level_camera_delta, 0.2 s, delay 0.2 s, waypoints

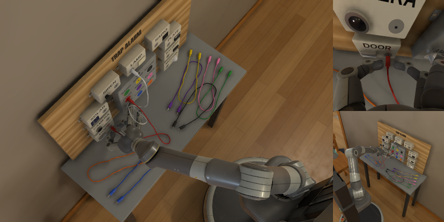R -183 1411 495, -59 59 55, 63 -10 77, 23, tips 0 -24 157, 30 123 158, 0 22 160, -30 125 157. Base. Camera 1490, 2 92 38, 100 -3 0

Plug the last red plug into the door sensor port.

R509507495505499505499t500500500i500503497m500500500r500500500 B500500500
